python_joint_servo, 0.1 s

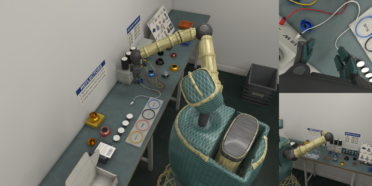R joints 137 46 40 110 -66 -68 2, 704 -279 148, 6 0 -100, -70 71 -4, 72. Torso joints 524. Base. Camera -126 686 1322, 44 -53 -72, -80 -60 -5
arm.servo_j([2.389, 0.808, 0.705, 1.924, -1.160, -1.181, 0.031])
arm.gripper.move(0.072)
torso.move(0.524)
base.move(0.000, 0.000, 0.000)

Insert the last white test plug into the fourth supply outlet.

arm.servo_j([2.342, 0.766, 0.771, 1.974, -1.164, -1.179, -0.177])
